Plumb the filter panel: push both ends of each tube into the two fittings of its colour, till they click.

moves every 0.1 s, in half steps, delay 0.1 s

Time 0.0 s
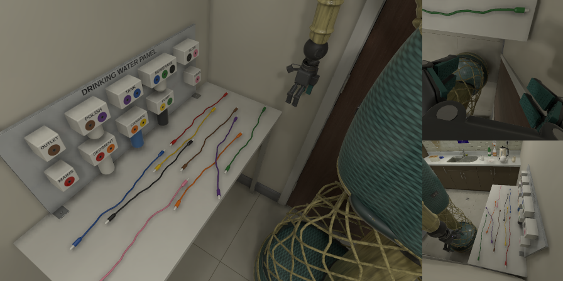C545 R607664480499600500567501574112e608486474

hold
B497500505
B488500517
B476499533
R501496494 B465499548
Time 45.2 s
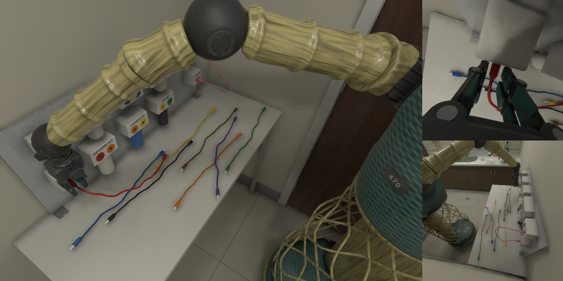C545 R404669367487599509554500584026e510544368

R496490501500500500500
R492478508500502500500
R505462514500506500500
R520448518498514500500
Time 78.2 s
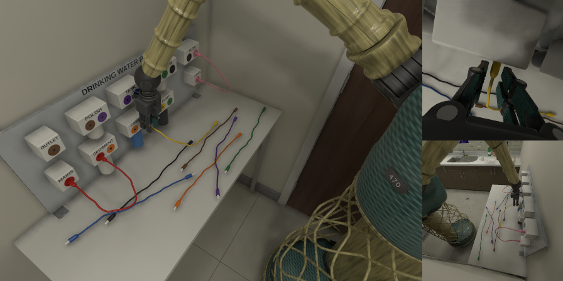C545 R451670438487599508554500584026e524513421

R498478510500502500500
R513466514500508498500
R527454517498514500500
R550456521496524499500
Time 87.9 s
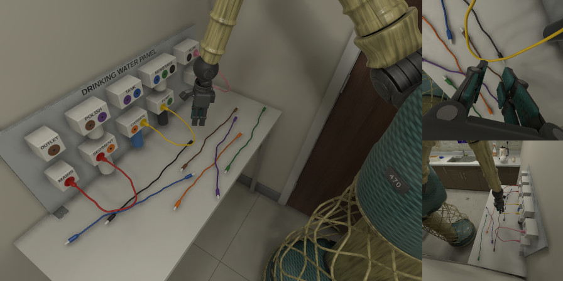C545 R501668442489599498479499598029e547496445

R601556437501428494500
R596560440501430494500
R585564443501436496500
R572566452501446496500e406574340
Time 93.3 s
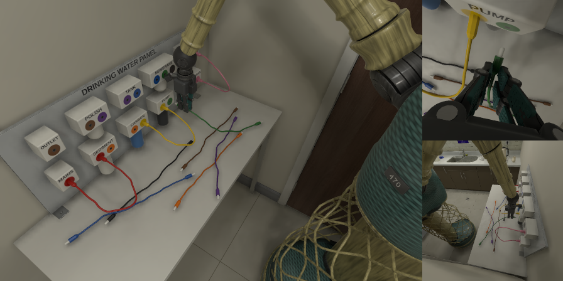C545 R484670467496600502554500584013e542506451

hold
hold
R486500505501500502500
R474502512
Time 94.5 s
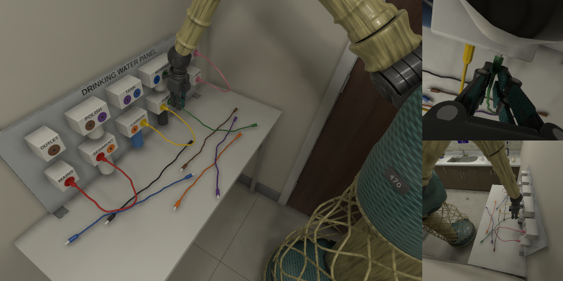C545 R476671472490599506554500584013e539510451

R476492514504500507500
R476490513500500502500
R481494512
R483496510504500507500
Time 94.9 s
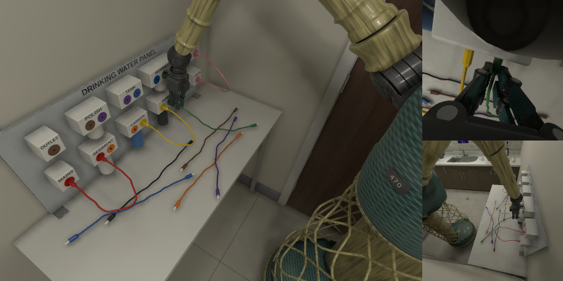C545 R474671473490599506554500584013e539510451

hold
hold
R488496505
R496496501503500505513
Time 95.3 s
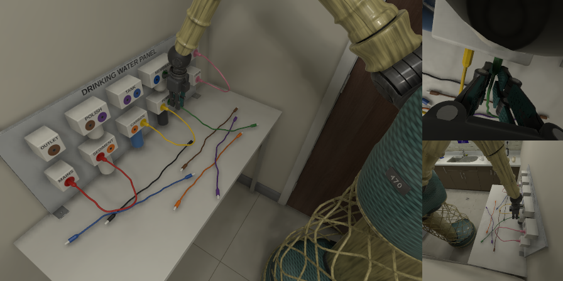C545 R474671473489599507554500584013e538510451

hold
hold
hold
R502496499501500502503
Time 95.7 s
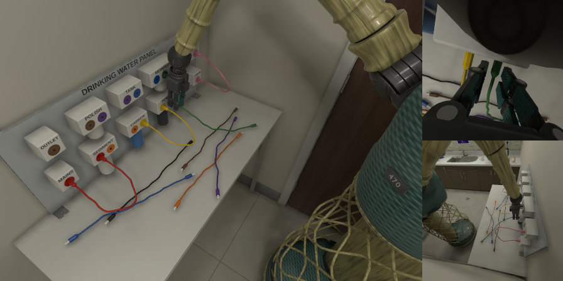C545 R474670473487599508554500584026e538509450

R500486502502502500500
R499476504500504500500
R516464502500510500500e521472497
R539458500500518500500
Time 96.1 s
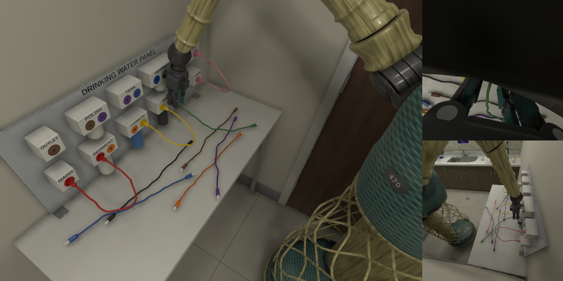C545 R474667474487599508556500583029e539507449

R562460499500532500500
R581470500499546498500
R597488502499560498500
R608508507497572497500
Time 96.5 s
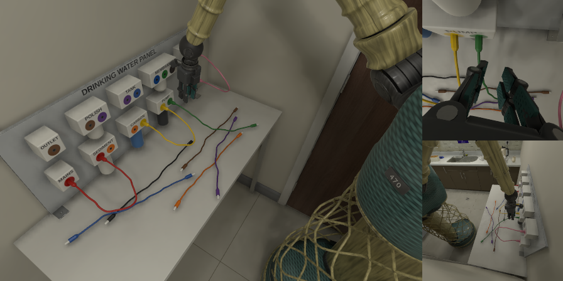C545 R488660474491599511576500565029e544498443

R613526510497580497500
R612536512496582499500
R611540512496584499500
R609540511496584501500
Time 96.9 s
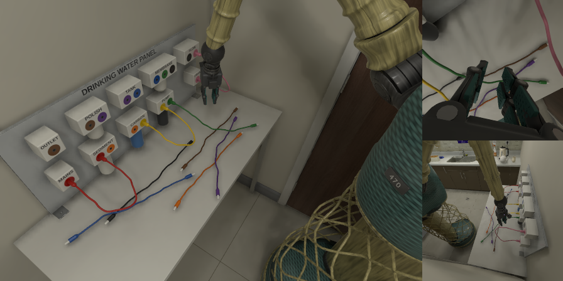C545 R513666476498599511599501510029e544496438

R609540511496584501500
R611542512496584501500
R611546512496584501500
R607552511497580503500
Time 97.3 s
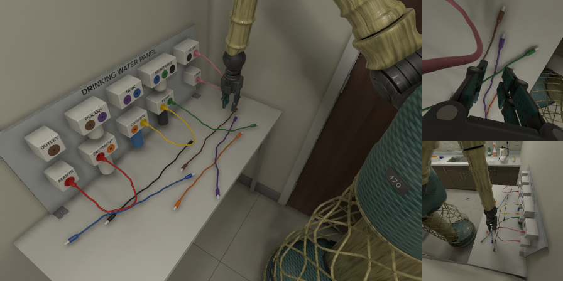C545 R536675478503600507586500448029e545500447

R596558510497572503500
R584560509497564503500
R564556506500550502500
R547548504500536502500
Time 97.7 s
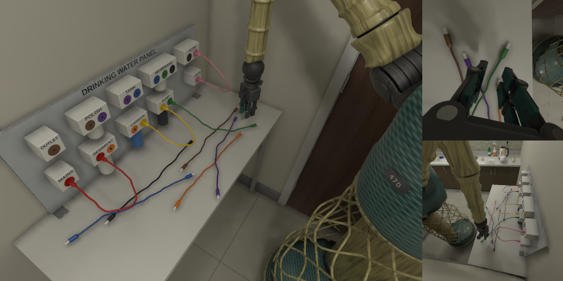C545 R556688481504600502548500412029e553508468

R527536501500522500500
R515524500500512500500
R504510499
hold
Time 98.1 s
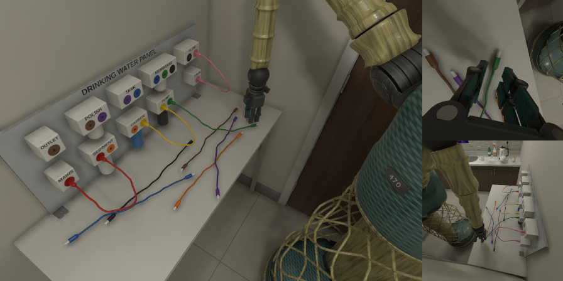C545 R561696481504600501534500406029e558517480

hold
hold
R499528496500498500497
R498556493500496500500
R499558496
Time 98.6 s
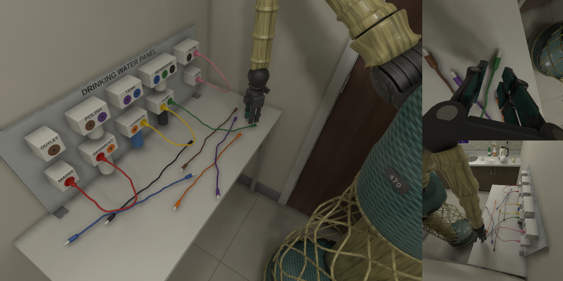C545 R561698481504600501535500406027e557519481

R499542498e495542521
R500520498e497522512
Re501506504
hold
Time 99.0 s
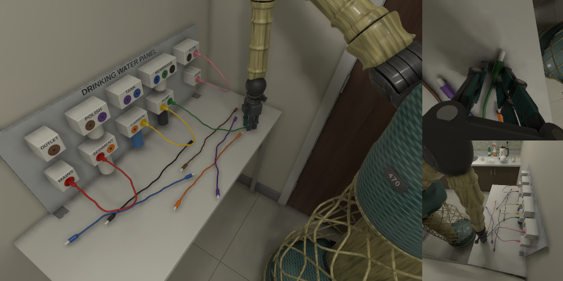C545 R560707481504600501536499407026e556529485

R501498496502500500474
R500498498
hold
hold
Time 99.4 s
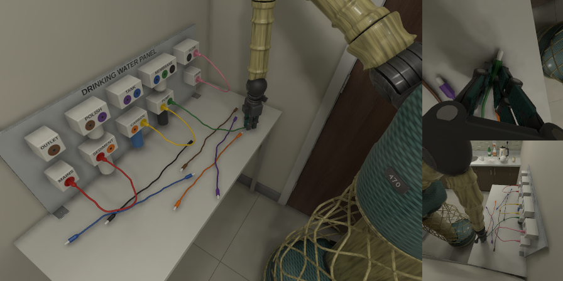C545 R561707480503600502536500407014e556529486

hold
hold
hold
R499488496500496500500
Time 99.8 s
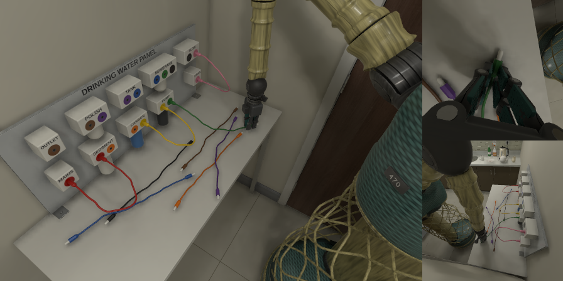C545 R561707480504600502536500407013e556529485

R497474497500492500500
R489456495500484500500
R482438489500476500500
R471420484500464500500
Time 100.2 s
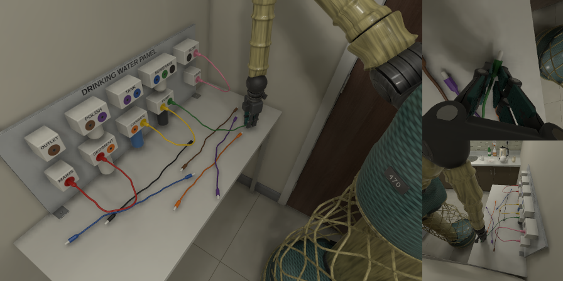C545 R560702480503600502542500409013e555524482

R460410479500454500500
R447406474500444498500
R437406472499436498500
R427410471499430498500
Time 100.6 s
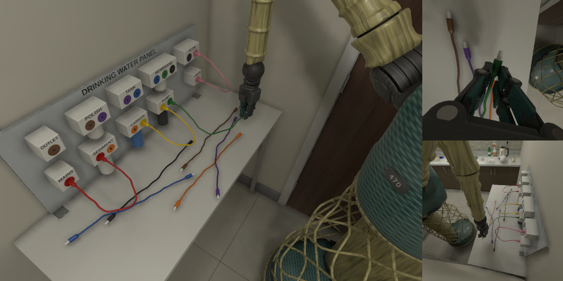C545 R551684476502600503570501428013e553505465

R423414470498428500500
R421418470500426500500
R419418469500424500500
R418420467498424500500e534450457
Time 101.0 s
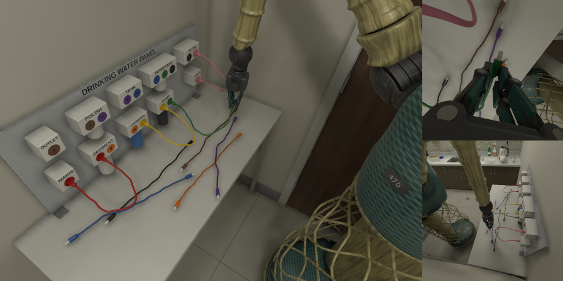C545 R535665470501600503597500475013e553490445

R418422467498426500500e537456474
R415428468498426500500e535466484
R410434471498428500500e530476497
R405442478500432500500e524490512
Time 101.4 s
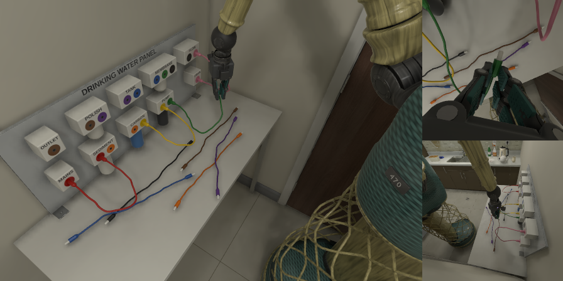C545 R517648463499600503595500532013e560480436

R400448487500436500500e516502527
R403462500498444500500e503516538
R408472512498454500500e495524544
R423482518500466500500e490526539
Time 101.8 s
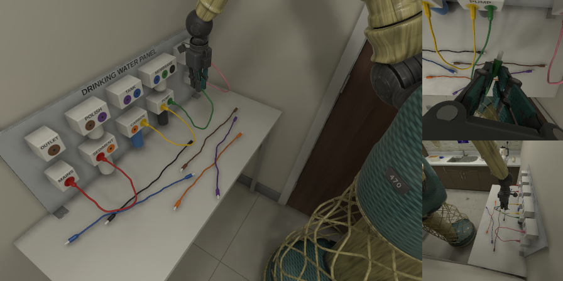C545 R496636460499600502569500572013e563480441

R442490518500478500500
R462496513500488502500
R477498509
R491498504
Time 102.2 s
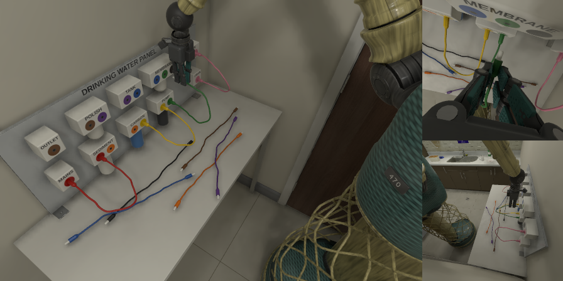C545 R482634464499600501554500584013e561485447

hold
hold
R500498498500498500500
hold
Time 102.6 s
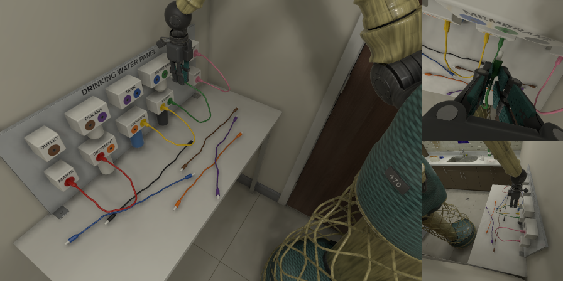C545 R481634465498600501554500584013e560486448

hold
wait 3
R501500496
hold
hold
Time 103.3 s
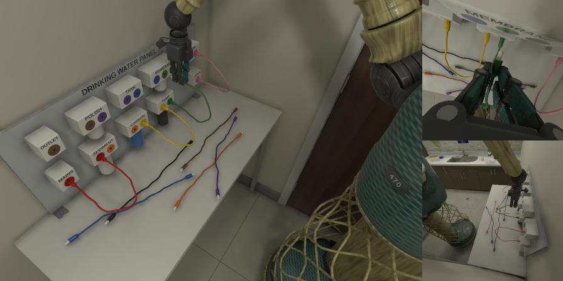C545 R481634465498600501554500584013e560486448

hold
R500502500504500507500
R498504501509498513500
R496504501511496515500
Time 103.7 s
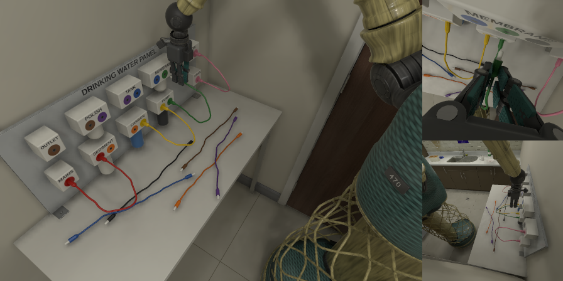C545 R480634465495600503553500584013e560485447

R496504501509496515500
R488502505
R480502514501498502500
R475502516
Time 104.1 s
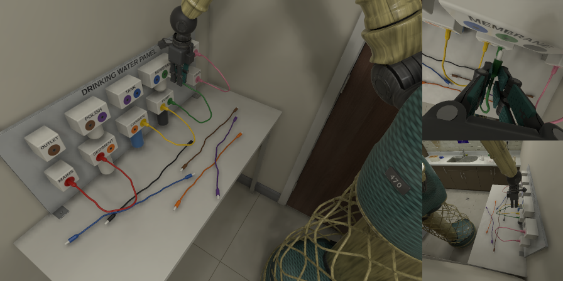C545 R478635466487599508552500586013e559484443

R478500513
R481496510
R486496507
R488500505
